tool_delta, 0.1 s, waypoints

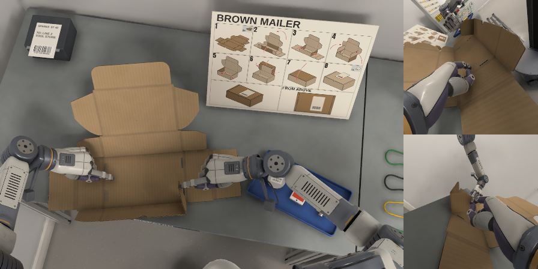R -10 1204 287, -53 85 -2, -85 -53 -3, 0, tips 32 78 95, 29 110 121, 5 40 64, -10 38 59, -22 37 55. L -332 1245 320, 15 99 0, -99 15 -5, 0, tips 33 -78 95, 29 -111 121, 5 -40 64, -10 -37 59, -22 -37 55. Camera 1245, -1 94 33, 100 1 0

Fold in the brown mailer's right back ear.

R497513461500500500500t501500500i500500500m500500501r500500500l500499500 L500505509495500500500t500500500i497520505m500500500r500500500l501500500
